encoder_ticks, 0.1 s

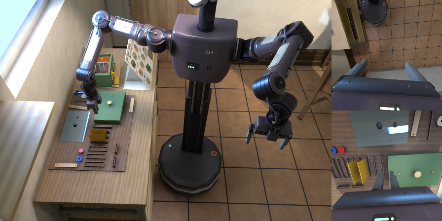R joints 68 107 -104 101 -54 0 -18, 235 -567 1010, 0 0 -100, -98 -19 0, 17. L joints 145 23 -146 73 -84 54 117, 545 285 1405, 0 0 -100, 0 100 0, 110. Torso joints 940. Base. Camera 1158 49 2266, -62 -13 -77, -21 98 -1
2827,3266,859,3197,1432,2043,1844,17,3697,2311,391,2879,1091,2658,3383,110,940,0,0,2048

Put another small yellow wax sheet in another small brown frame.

2829,3183,888,3164,1404,2035,1900,17,3698,2309,390,2877,1089,2661,3380,110,938,0,0,2048
